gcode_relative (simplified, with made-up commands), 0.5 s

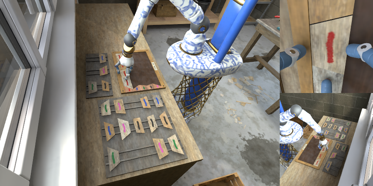R 524 37 20, 10 3 -99, -87 48 -8, 67, tips 0 -41 146, 36 19 147, -36 21 147. Base. Camera 699 837 781, -23 -61 -76, -96 25 10

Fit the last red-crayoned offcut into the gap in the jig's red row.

G91 G1 X0.3 Y0.6 Z7.6 A0.0 B0.0 C0.0 S71.4
M100 (index) 2.9 3.3 -1.4
